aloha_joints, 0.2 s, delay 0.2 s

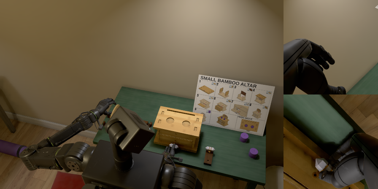R joints 5 26 -50 122 -23 -75 -122, 451 -100 49, 100 -1 -3, -3 -1 -100, 12, tips 15 28 105, 13 52 105, 3 51 105, -10 46 101, -23 48 92. L joints -10 66 -4 126 10 -18 53, 510 272 204, 66 -24 -71, -67 24 -70, 43, tips 12 -11 104, 18 -67 105, 3 -67 105, -10 -67 102, -24 -69 92. Torso joints 716. Base. Camera -415 -268 1342, 66 25 -70, 30 -95 -6
[-0.181, 1.143, -0.068, 2.195, 0.169, -0.307, 0.924, 0.53, 0.012, -0.011, 0.104, 0.018, -0.067, 0.105, 0.003, -0.067, 0.105, -0.010, -0.067, 0.102, -0.024, -0.069, 0.092, 0.084, 0.455, -0.881, 2.123, -0.396, -1.308, -2.121, 0.15, 0.015, 0.028, 0.105, 0.013, 0.052, 0.105, 0.003, 0.051, 0.105, -0.010, 0.046, 0.101, -0.023, 0.048, 0.092, 0.716, 0.000, 0.000, 0.000]

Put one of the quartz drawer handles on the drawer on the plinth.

[-0.181, 1.143, -0.068, 2.195, 0.169, -0.306, 0.924, 0.54, 0.013, -0.011, 0.104, 0.018, -0.067, 0.105, 0.003, -0.067, 0.105, -0.010, -0.067, 0.102, -0.024, -0.069, 0.092, 0.104, 0.446, -0.870, 2.097, -0.377, -1.298, -2.130, 0.01, 0.014, 0.055, 0.092, 0.017, 0.033, 0.097, 0.003, 0.046, 0.101, -0.010, 0.044, 0.100, -0.023, 0.048, 0.092, 0.716, 0.000, 0.000, 0.000]
